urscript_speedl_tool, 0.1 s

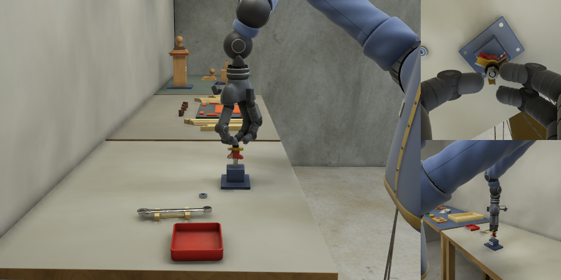R 73 321 1301, 0 100 0, 68 0 73, 15, tips 0 -19 159, 15 18 160, -15 17 160. Base. Camera 440, 0 23 97, 100 1 0

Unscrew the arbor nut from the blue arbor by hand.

speedl(in_tool([0.005, -0.016, 0.000, 0.02, 0.02, 1.86]), a=5)
rq_move(231)
set_thumb([0.000, 0.000, 0.000])
set_index([0.000, 0.000, 0.000])
set_middle([0.000, 0.000, 0.000])
set_base([0.000, 0.000, 0.00])
